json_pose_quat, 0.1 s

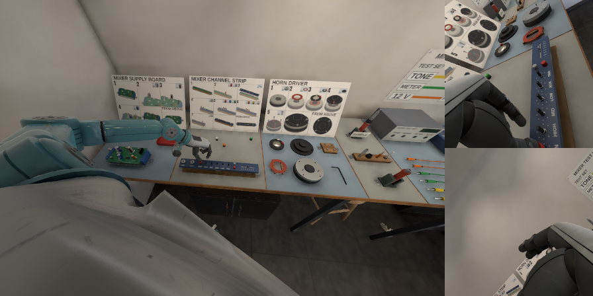R 438 -300 448, 0 100 10, 100 0 2, 96, tips 15 -12 123, 21 106 124, 4 106 125. L 386 354 78, -5 -7 -100, -86 52 0, 11, tips 15 -29 125, 15 -65 126, 7 -44 74. Base. Head 35 50. Camera 96 44 640, 53 37 -77, 57 -82 0
{"right": {"position": [0.438, -0.300, 0.448], "rotation": [0.518, -0.469, -0.480, -0.530], "gripper": 0.096, "thumb": [0.015, -0.012, 0.123], "index": [0.021, 0.106, 0.124], "middle": [0.004, 0.106, 0.125]}, "left": {"position": [0.386, 0.354, 0.078], "rotation": [0.039, 0.492, -0.870, 0.020], "gripper": 0.011, "thumb": [0.015, -0.029, 0.125], "index": [0.015, -0.065, 0.126], "middle": [0.007, -0.044, 0.074]}, "base": [0.000, 0.000, 0.000], "head": [0.611, 0.872]}

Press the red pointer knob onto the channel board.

{"left": {"position": [0.385, 0.355, 0.065], "index": [0.016, -0.065, 0.126]}, "head": [0.612, 0.872]}
